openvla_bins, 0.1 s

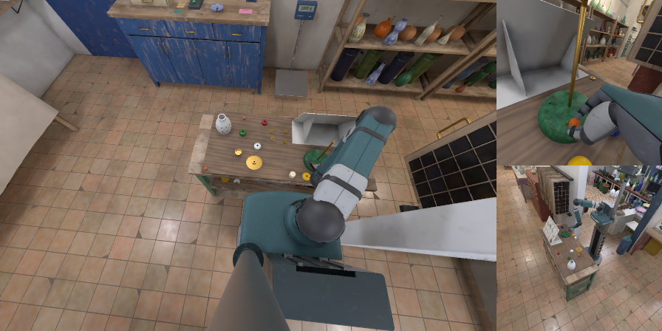R 403 1 1011, -17 -9 98, 94 -31 14, 7, tips 15 31 124, 15 62 125, 7 45 63. Base. Head 5 67. Camera 1014, 0 -40 -92

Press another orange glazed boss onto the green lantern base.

129 128 128 128 129 128 0 128 128 128 128 128 128 128 128 128 128 128 128 128 128
